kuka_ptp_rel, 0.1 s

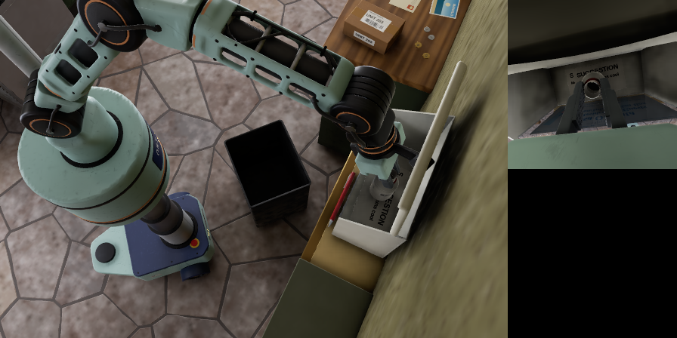R joints 18 38 -26 70 15 51 3, 639 -414 1468, 29 -30 -91, -71 -71 0, 22. Torso joints 469. Camera 375 -599 2189, 4 37 -93, 95 -30 -8

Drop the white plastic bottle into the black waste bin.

PTP_REL {A1 -0.09, A2 -0.90, A3 -0.21, A4 -1.34, A5 -0.44, A6 2.16, A7 0.31}
GRIP(15.8)
